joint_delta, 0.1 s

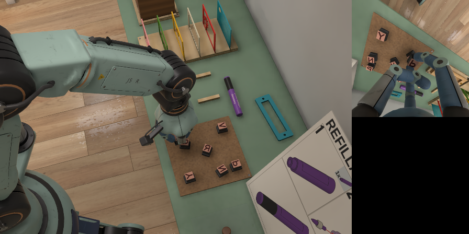R joints -36 7 121 -10 43 -69, 299 222 73, 0 -1 -100, -38 93 -1, 26, tips 0 28 102, 15 8 147, -16 8 147. Torso joints 178. Base. Camera 403 -239 963, -11 50 -86, 99 11 -7

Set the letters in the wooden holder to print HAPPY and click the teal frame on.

R425531458493525582485i491499496m509499496 B500500500
